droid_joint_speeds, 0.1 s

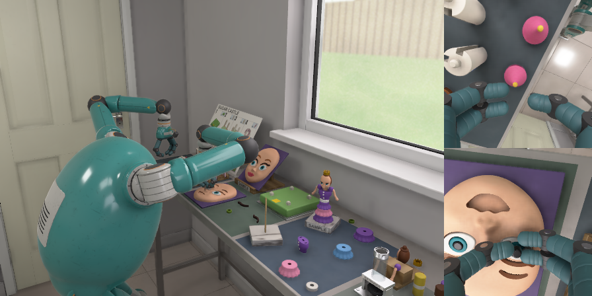R joints 122 29 -78 97 98 -87 -4, 410 83 31, -1 0 -100, -15 99 0, 5, tips 0 -13 130, 12 8 130, -12 10 131. L joints 90 118 -54 128 -66 87 -122, 350 379 96, -2 0 -100, -94 -35 1, 20, tips 0 19 130, 12 -18 131, -12 -18 131. Torso joints 386. Base. Camera -289 -1266 675, 48 83 -30, 86 -50 -1

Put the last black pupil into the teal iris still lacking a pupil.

[0.00, 0.00, 0.00, 0.00, 0.00, 0.00, 0.00, 0.96, 0.000, -0.015, 0.000, 0.000, 0.009, 0.000, 0.000, 0.023, 0.007, 0.00, 0.00, 0.00, 0.00, 0.00, 0.00, 0.00, 0.85, 0.000, 0.000, 0.000, 0.000, 0.000, 0.000, 0.000, 0.000, 0.000, 0.000, 0.000, 0.000, 0.00]
